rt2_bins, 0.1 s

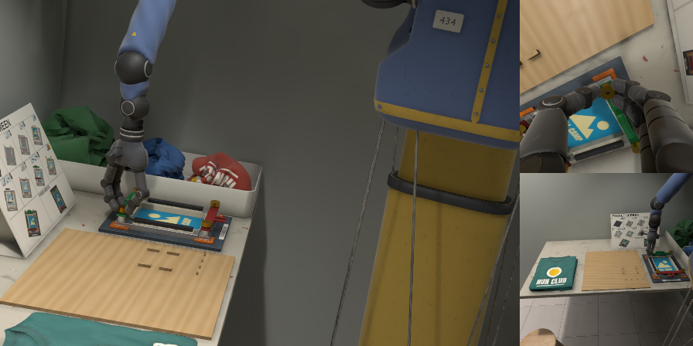R 254 -763 73, 0 0 -100, -20 -98 0, 17, tips 0 -21 176, 15 18 178, -15 19 177. Camera 2032 233 803, -90 -33 -28, -38 91 15

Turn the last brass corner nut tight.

0 128 128 128 128 128 102 255 128 127 129 128 128 128 128 129 128
